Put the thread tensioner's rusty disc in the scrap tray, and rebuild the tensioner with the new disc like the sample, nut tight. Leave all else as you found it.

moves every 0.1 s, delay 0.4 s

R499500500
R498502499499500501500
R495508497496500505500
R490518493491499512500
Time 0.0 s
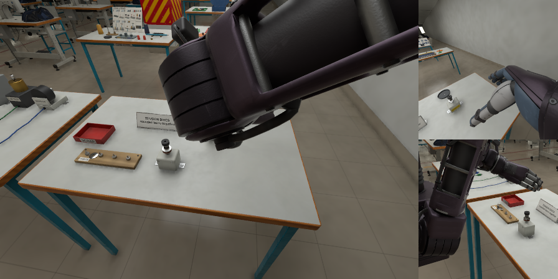C542 R518546322479569569594494535080t513490603i518589604m503590605r489590602l476588586e555484256

R484528488485499521500e516509515
R476536481478501530500e522513520
R467539472472503539500e528519525
R458534464466506547500e535527529
R453521458460510553500e541533530
R450503457455516559500e545542530
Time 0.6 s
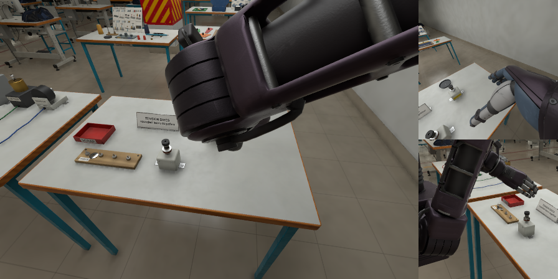C542 R513555318464573558592519535080t513490603i518589604m503590605r489590602l476588586e561488262

R453481463450522563500e548549527
R463461477445528564500e550557522
R479445498441533564500e551563516
R501440523438538562500
R525447546436542560500
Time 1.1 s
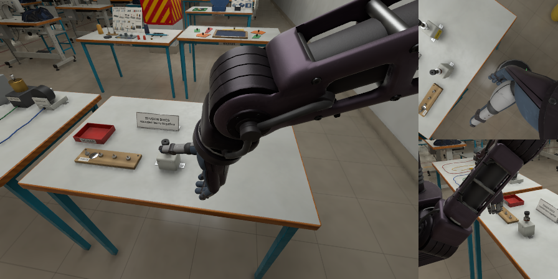C542 R490564298415544529540590482080t513490603i518589604m503590605r489590602l476588586e580504275

R549465563435545556500
R568488571436546551500e539562479
R582514568438546545500e534556472
R591538558441546540500e529548466
R592555541446545534500e524538463
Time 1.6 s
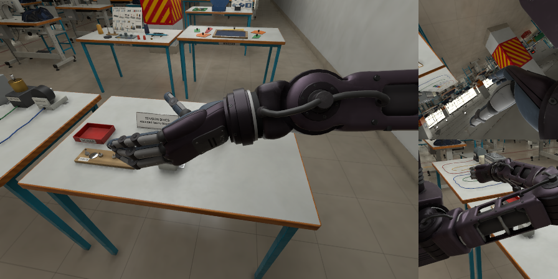C542 R489537307428499569431510428080t513490603i518589604m503590605r489590602l476588586e603535277

R586564522451542528500e520528461
R578566506455539523500e516520463
R565560492462534517500e513512467
R552552485469528512500e509508472
R540542482475523509500e507505477
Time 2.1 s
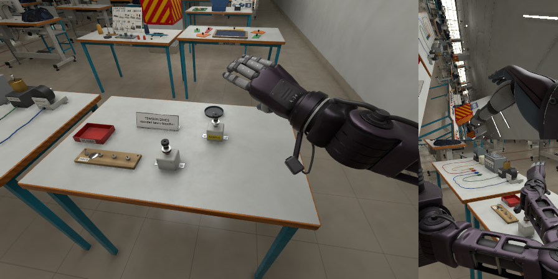C542 R528549335475546585433428519080t513490603i518589604m503590605r489590602l476588586e615554265

R528528485482516505500e504502484
R515516490490509502500e502502490
R505507496496504501500
hold
R499500500
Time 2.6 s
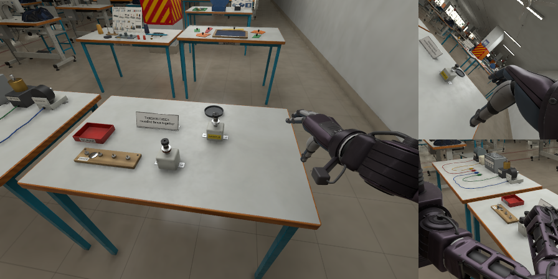C542 R562580331495588547486452587080t513490603i518589604m503590605r489590602l476588586e621560248

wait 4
R498499500
hold
hold
hold
B501502500
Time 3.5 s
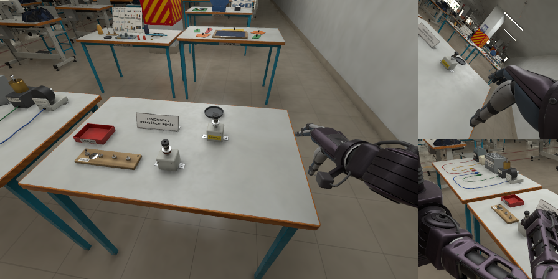C542 R565584329496590542492457590080t513490603i518589604m503590605r489590602l476588586e621561247

B503509500
B507519500
B510530500
R495499501499500499500 B514539501
B517548501
B519554501
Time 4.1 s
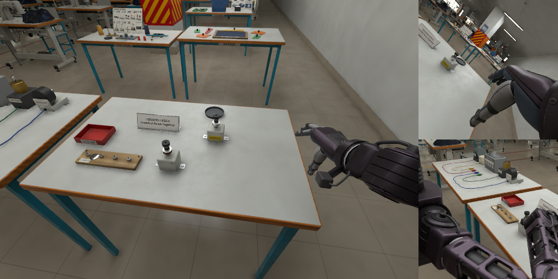C542 R564584329495590543492457590080t513490603i518589604m503590605r489590602l476588586e620562248

B521560500
B522564501
B524568501
B524567501
B524566500
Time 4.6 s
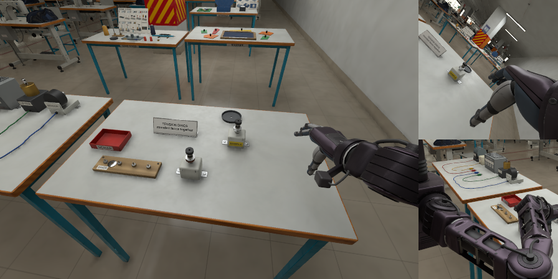C542 R564584329496591542492458590080t513490603i518589604m503590605r489590602l476588586e621561248

B522564500
B521560501
R499500499 B519554501
B517547501
B513539500
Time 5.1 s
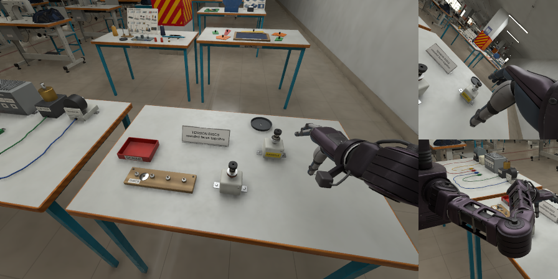C542 R565584329496591542492458590080t513490603i518589604m503590605r489590602l476588586e621561247

B510530500
B507520500
hold
hold
hold
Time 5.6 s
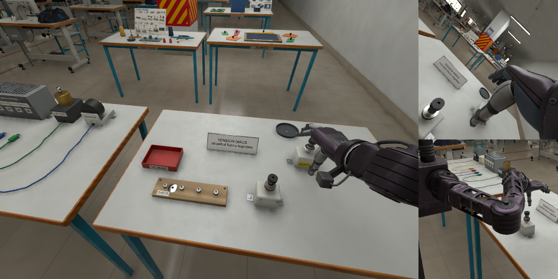C542 R565584328496591542492458590080t513490603i518589604m503590605r489590602l476588586e622561247

hold
hold
hold
hold
hold
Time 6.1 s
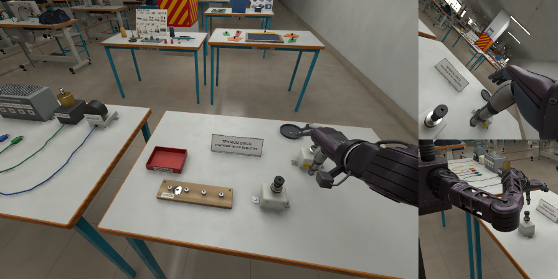C542 R565584329496591542492458590080t513490603i518589604m503590605r489590602l476588586e621561247

hold
hold
Ri501500500r500487501l500496502
Ri502500500m501500500r500463494l502476506
Rm502500500r502447471l505451493
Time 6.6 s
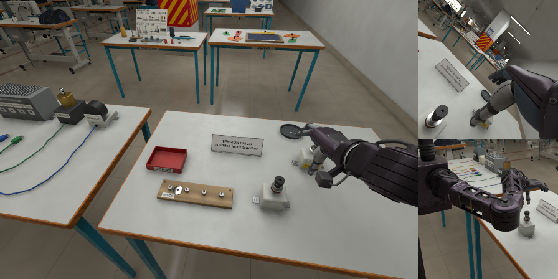C542 R564584329496591542492458590080t513490603i518589604m503590605r489590602l476588586e621561247

Rr502459455l506450469
Rr502481461l504471462
Rl501494472
Rl500501488
R498500500t500503501i500496501m500496500r500500498l500500495
R494504499495502500500t500512501i500485501m500488500
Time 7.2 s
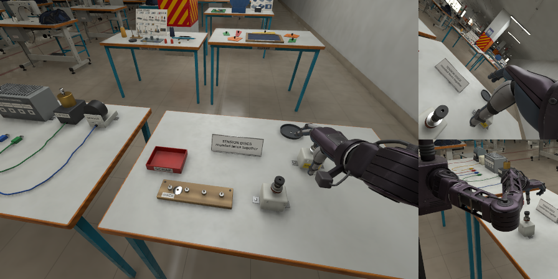C542 R564584329496591542492458590080t513490603i520589604m505590605r491534568l482534570e621561247

R489509498489504500500m500488500
R485511498485506500500t500513500i500489500m500488500
R485512497484507500500t500511500i500490500m500488500
R485513497483507500500t500506500i500495500m500490500e488495530
R486513497484506499500t500507500i500496500m500495500e490486526
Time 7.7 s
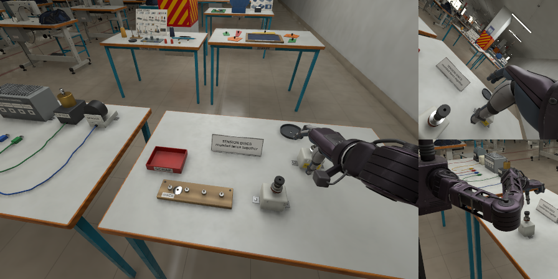C542 R563586328497593536494464593066t513499605i520576606m505580605r491534556l482533550e620562251

R487514498485505499500e489480524
R488517498486505500500t501519497i500491499m500493498r500500498l501500499
R491521498490504500500t500504500i500497500m500497500r500500499l501500500
R494523498t500498500i501500500m500499500r500500501
R497517498i500504500m500503501r500500501
